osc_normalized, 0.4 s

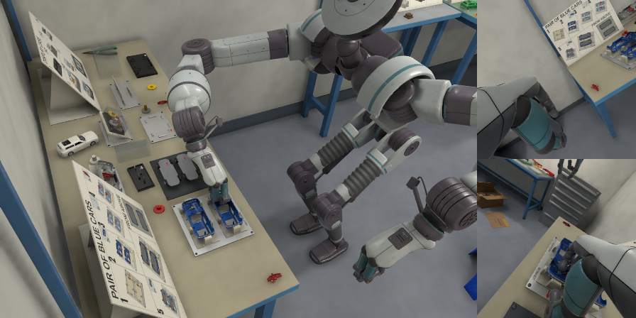R 687 129 30, -5 1 -100, -4 100 1, 26, tips 24 26 133, 25 90 134, 9 54 93. L 497 605 174, 1 0 -100, -100 0 -1, 20, tips 22 -30 153, 22 -86 155, 9 -54 93. Base. Camera 1028 878 998, -35 -62 -70, -90 44 5

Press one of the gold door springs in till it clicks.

[0.000, 0.002, -0.020, 0.000, 0.000, 0.000, 0.55, 0.000, 0.000, 0.000, 0.000, 0.000, 0.000, 0.000, 0.000, 0.000, 0.000, 0.000, 0.000, 0.000, 0.000, 0.000, 0.66, 0.000, 0.000, 0.000, 0.000, 0.000, 0.000, 0.000, 0.000, 0.000, 0.000, 0.000, 0.000]
